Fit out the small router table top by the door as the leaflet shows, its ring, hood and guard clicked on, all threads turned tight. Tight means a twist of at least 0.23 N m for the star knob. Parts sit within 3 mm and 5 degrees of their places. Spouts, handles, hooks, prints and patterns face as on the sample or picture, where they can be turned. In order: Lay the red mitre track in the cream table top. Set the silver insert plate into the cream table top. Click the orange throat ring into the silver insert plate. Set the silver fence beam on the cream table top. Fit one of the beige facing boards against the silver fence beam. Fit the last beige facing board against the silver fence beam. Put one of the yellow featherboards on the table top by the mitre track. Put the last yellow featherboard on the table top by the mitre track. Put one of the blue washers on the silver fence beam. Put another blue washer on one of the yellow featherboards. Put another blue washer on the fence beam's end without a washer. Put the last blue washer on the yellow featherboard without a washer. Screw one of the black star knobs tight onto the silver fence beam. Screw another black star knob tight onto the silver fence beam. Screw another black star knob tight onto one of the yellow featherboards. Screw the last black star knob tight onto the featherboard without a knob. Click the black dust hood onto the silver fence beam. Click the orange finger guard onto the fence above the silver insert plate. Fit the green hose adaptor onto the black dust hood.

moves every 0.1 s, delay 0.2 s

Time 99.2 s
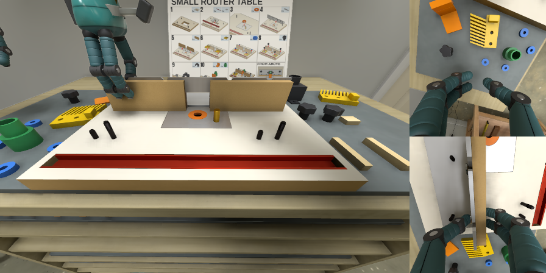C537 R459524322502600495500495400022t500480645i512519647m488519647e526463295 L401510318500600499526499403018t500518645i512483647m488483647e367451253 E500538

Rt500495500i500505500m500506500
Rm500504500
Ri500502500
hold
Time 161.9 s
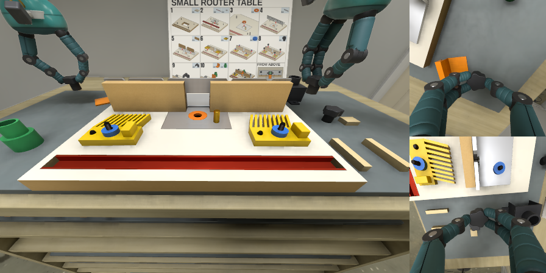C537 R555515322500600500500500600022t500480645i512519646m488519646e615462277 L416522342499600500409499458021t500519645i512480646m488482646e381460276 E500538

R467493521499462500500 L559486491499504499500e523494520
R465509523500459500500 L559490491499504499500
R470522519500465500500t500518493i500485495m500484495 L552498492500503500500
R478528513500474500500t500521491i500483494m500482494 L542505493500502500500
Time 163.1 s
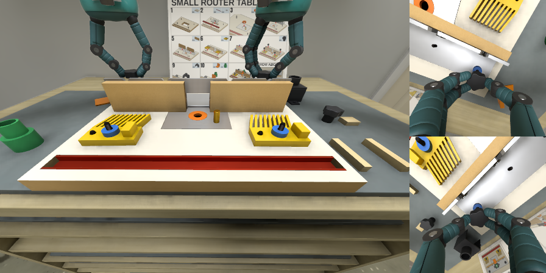C537 R534519335501600500425501567021t500480645i512519646m488519647e595466292 L456519335499600499406499466021t500519645i512480646m488482646e398459290 E500538

hold
R501501500501500501500 L499504499501499498500
R502503499503500501500 L499507499502498497500
R502505499 L499508499
R501505500 L499508500
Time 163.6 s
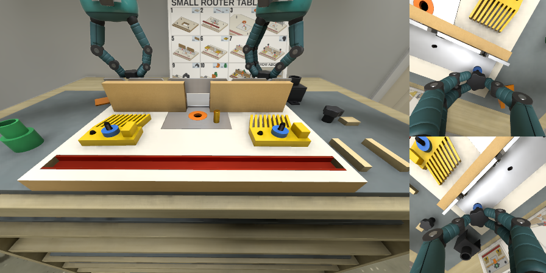C537 R534519335500600500425500567021t500480645i512519646m488519647e595466292 L456519335500600500406500466021t500519645i512480646m488482646e398460289 E500538

R500506500 L499508500
R500507500 L500507500
R500506500 L500504500
R500505500
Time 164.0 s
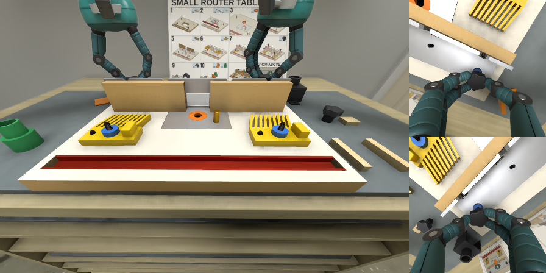C537 R535521335500600503425498567021t500480645i512519646m488519647e596467291 L456523335501600501406502465021t500519645i512480646m488482646e397462288 E500538

R500503500
hold
hold
R500500500500512500500 L500500500500512500500
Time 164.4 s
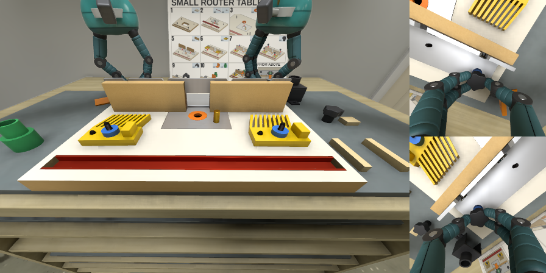C537 R535523335500600502425498567021t500480645i512519646m488519647e596468291 L456524335501600501406502465021t500519645i512480646m488482647e397462288 E500538

R500500500500527500500 L500500500500527500500
R500500500500542500500 L500500501500542500500
R499500500500553500500 L500500501500553500500
R499500500500558500500t500522491i500482494m500481493 L500500501500558500500
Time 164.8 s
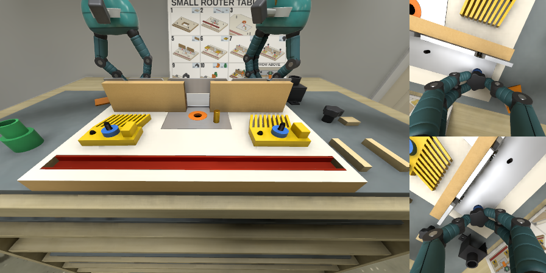C537 R535523335500600502439498580021t500480645i512519646m488519647e596468291 L456524335502600501401502483021t500519645i512480646m488482647e397462288 E500538

R499500500500560501500t500521491i500483494m500482493 L500500501500560500500
R500500500500560501500t500519492i500485494m500483493 L500500501500560500500
R500500500500559500500m500483494 L500500501500560500500
R499500500499559500500 L500500500500560500500
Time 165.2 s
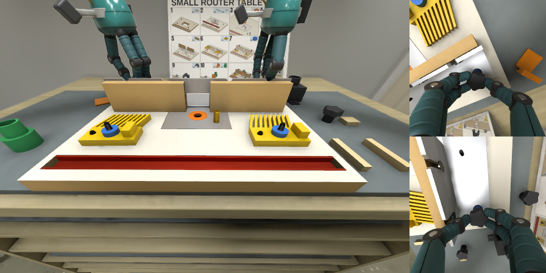C537 R534523335501600502518498598022t500480645i512518646m488519647e595470292 L456524336502600499421503562021t500519645i512480646m488482647e397463289 E500538

R499500500499560500500t500522490i500482493m500481492 L500500500500560501500t500476490m500522491
R500500500500560500500t500521491i500483494m500482493 L501500500500560501500e504496503
R500500500500559500500 L500500500500560500500
R500500500500560500500t500523490i500482493m500480493 L500500500500560500500
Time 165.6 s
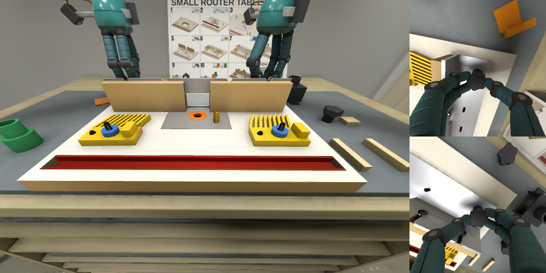C537 R534523335502600499588499548022t500480645i512519646m488519647e593471292 L457524336501600497499503600021t500519645i512480646m488482647e399463290 E500538

R499500500499560500500t500524489i500481492m500479492 L500500500500559500500
R500500500499560500500 L500500500499559500500
R500500500500559500500 L500501500500560500500
R500500500500559500500 L500500500500560500500
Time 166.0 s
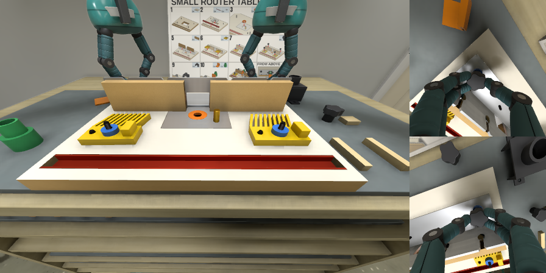C537 R534523335500600498592499462022t500480645i512519646m488519647e593473292 L457524335498600497577503564021t500519645i512480646m488482647e400462291 E500538

R500500500500560500500t500522490i500483493m500481492 L500500500500560500500
R500500500500560500500t500523490i500482493 L500501500500560500500
R500500500500559501500t500524489i500481493m500479492 L499500500500560500500
R500500500500559501500 L499500500500560500500e497496498
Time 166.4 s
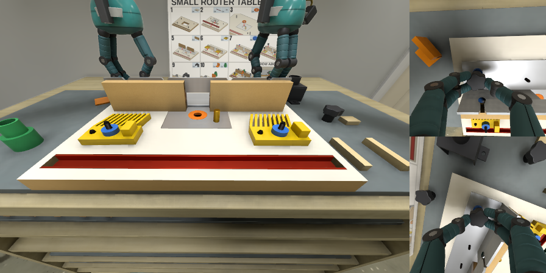C539 R532526336499600498531498405022t500480645i512518646m488519647e592478294 L455526334497600498598503483021t500519645i512480646m488482647e399465288 E500538

R500500500499560500500 L500501500500560500500
R500500500499560500500 L499501500500560500500
R500500500500560500500 L499500500500560500500
R500500500500560500500 L499500500500560500500
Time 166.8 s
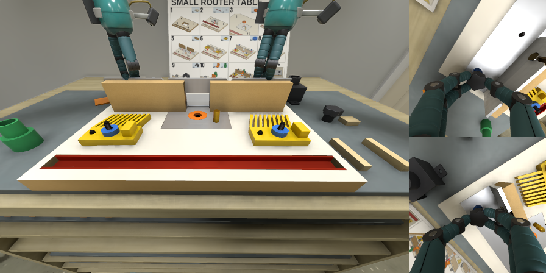C537 R535523335497600499443498418022t500480645i512518646m488519647e594477291 L456524335497600501546502411021t500519645i512480646m488482647e399461290 E500538

R500500500500558500500 L499501501500558500500
R500500500500548500500 L500501501500549500500
R500500500500537500500t500519492i500485494m500484494 L500500500500537500500t500481492i500516494m500516493
R500500500500522500500t500507498i500495498m500494498 L500500500500522500500t500494498i500506498m500506498
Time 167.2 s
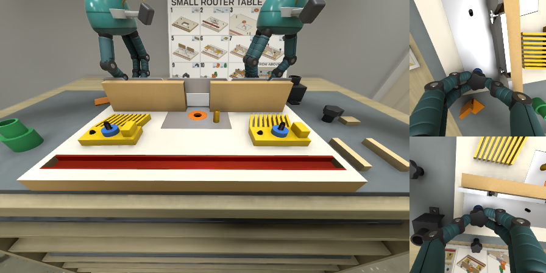C537 R535523335498600501400498491021t500480645i512518646m488519647e594480290 L456524335499600502460502408021t500520645i512480646m488482647e397461289 E500538

R500500500500510500500t500499500i500501500m500501500 L500501500500510500500t500501500i500499500m500499500
R500500500500504500500t500498500i500502500m500502500 Lt500502500i500498500m500498500
Rt500497500i500503500m500503500 L500501500500501500500t500503500i500497500m500497500
Rt500497500i500504500m500504500 Lt500504500i500496500m500496500
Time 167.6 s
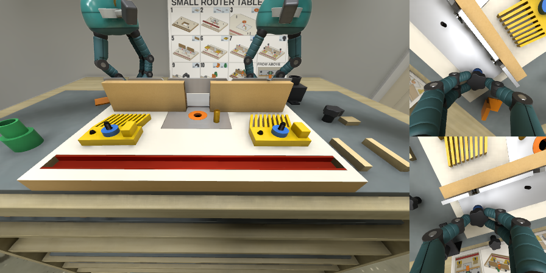C537 R535523335498600502404498528024t500479645i512519646m488520647e594482290 L456524335500600502430502429023t500521645i512479646m488481647e397461289 E500538

Rt500497500 L500500500t500505500i500495500m500494500
Rt500499500i500503500m500503500 Lt500503500i500497500
R500498500500493500500t500499500i500502500 L500497500500493500500i500499500m500497500
R500495500500482500500t500499500 L500494500500481500500m500499500
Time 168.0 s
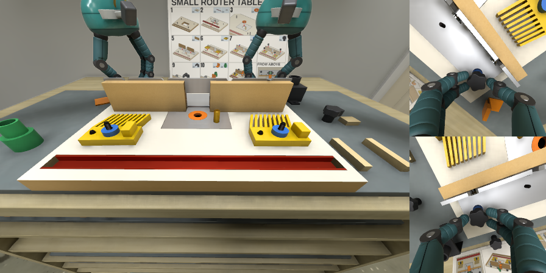C537 R535523335499600502404498529031t500475645i512523646m488524647e594482290 L456524335500600502429502430032t500525645i512475647m488477647e397461288 E500538

R500492501500467500500i500501500e504484502 L501491500500467500500e502493501
R500491501500452500500e505477503 L501491500500453500500e503492502
R501492501500444500500 L501493500499444500500
R500497500500441499500 L501497500499441500500
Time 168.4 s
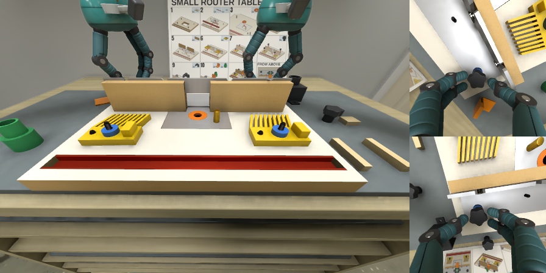C537 R535522335498600502400498502034t500474645i512525646m488525647e594478290 L456522335499600502451502413035t500526645i512474647m488474647e397460289 E500538

R500499501500441499500 L501499500500440500500
R499500501500441500500 L501500500500440500500
R499499501500441500500 L501500500500441500500
R500500500500441499500 L500500501500441500500
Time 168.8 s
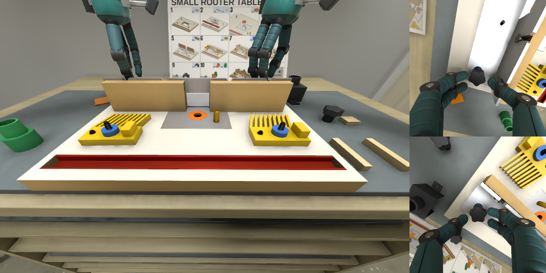C537 R535520335498600500433499426034t500474645i512525646m488525647e595473291 L456520335498600500534501406035t500526645i512474647m488474647e398459290 E500538

R499501499500441500500 L500500501500440500500
R499500500500440500500 L500500501500440500500e501497501
R500500500501440500500 L500500501501440500500
R500500499501441500500 L500500501501440501500
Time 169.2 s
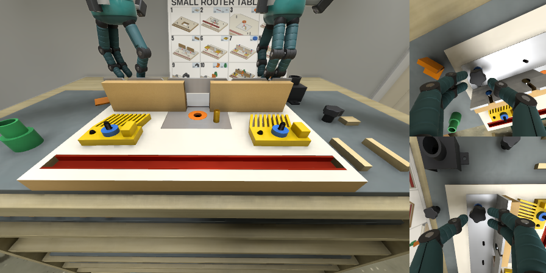C537 R534520335499600498515498401034t500474645i512525646m488525647e594471292 L457520335498600498594502467035t500526645i512474647m488474647e399460290 E500538

R499499499500441500500 L500500501500441500500
R499500500500441500500 L499500501500441500500
R500500500500441500500 L499500500501441500500
R500500499501441500500 L499500500501441500500
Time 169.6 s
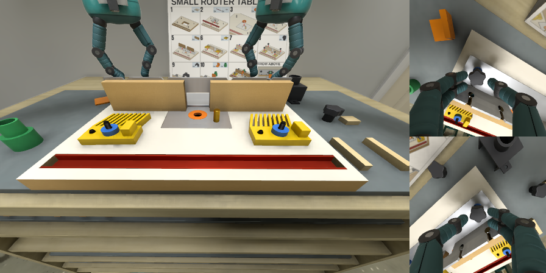C537 R534519335500600499586499449034t500474645i512525646m488525647e594469292 L457520335499600497585502553035t500526645i512474647m488474647e399459290 E500538

R500500499501440500500 L499500500500440500500
R501500499500441500500 L499500500500440501500e500496500
R501500500499441500500 L500500500500441501500
R500500500500441500500 L500500500500441500500
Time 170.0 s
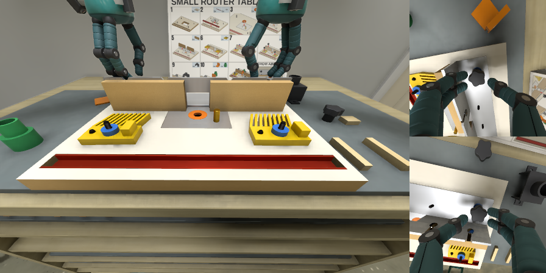C537 R534519335501600500594499535034t500474645i512525646m488525647e594468292 L456520335500600498512502599035t500526645i512474647m488474647e398459290 E500538

R500500500500441500500 L500500499500440500500
R501500500500440500500 L500500499500440501500
R501502500499440500500 L500502500500440501500
R500506500499441500500 L500505500500441501500
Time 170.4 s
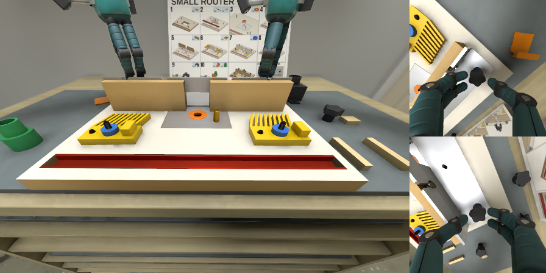C537 R534519335501600501533499594034t500474645i512525646m488525647e595467292 L456520335500600498431501572035t500526645i512474647m488474647e398458289 E500538

R500508500500447500500 L500508499500447501500
R500509500500457500500 L500509499500457500500
R500507500500471500500t500504500i500495500m500494500 L500507500500471500500t500495500i500505500m500505500e499500499
R500504500500485500500 L500504500500484500500
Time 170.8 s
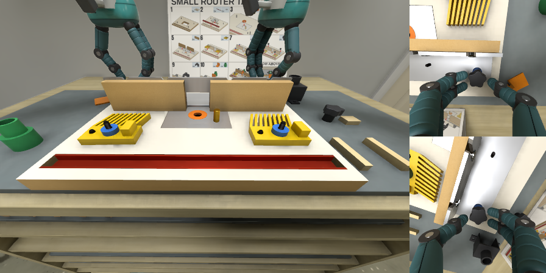C537 R535521335500600500450500587034t500474645i512525646m488525647e595467292 L456522335499600499400499495035t500526645i512474647m488474647e398459290 E500538

R500501500500494500500t500504500 Li500505500m500505500
Rt500501500i500499500m500499500 L500501500500498500500t500501500i500505500m500501500
Rt500510497i500492498m500492497 Lt500495498i500504499m500505498
Rt500520492i500485495m500485494 Lt500484494i500511496m500512496
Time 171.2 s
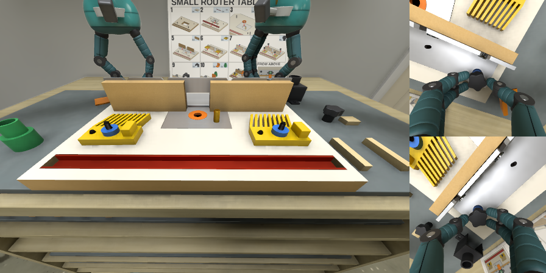C537 R535523335500600500428500569030t500476645i512523647m488522647e596467292 L456524335500600499406499467029t500524646i512478647m488477647e398460290 E500538

Rt500526488i500479492m500479491 Lt500474489i500517493m500519493
R500500500500506500500m500480492 L500500500500507500500t500473488i500519492m500520492
R500500500500518500500t500525489m500479493 L500500500500519500500i500519493m500520493
R500500500500534500500 L500500500500534500500
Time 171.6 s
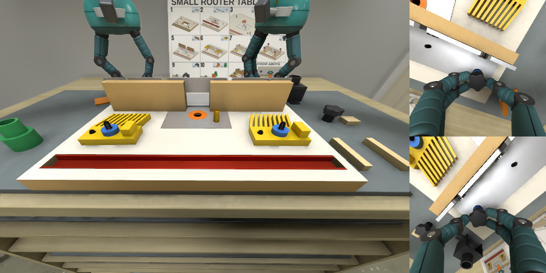C537 R535523335500600500427500569026t500478645i512521646m488520646e595467292 L456524335500600499406499466026t500522645i512479646m488479646e398460290 E500538

R500500500500548500500m500480492 L500500500500548500500t500475489
R500500500500556500500 L500500500500556500500
R500500500500559500500 L500500500500559500500
R500500500500560500500 L500500500500560500500
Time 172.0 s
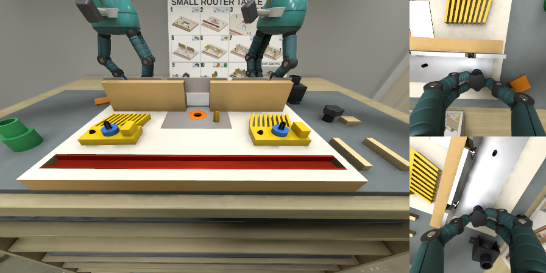C537 R535523335500600500466500594026t500478645i512521646m488520646e595468292 L456524335499600499401500513025t500522645i512480646m488479646e398460290 E500538

R500500500500560500500 L500500500500560500500
R500500500500559501500 L500500500500560500500
R500500500500559501500 L500500500500560500500e500497500
R500500500500560500500 L500500499500560500500
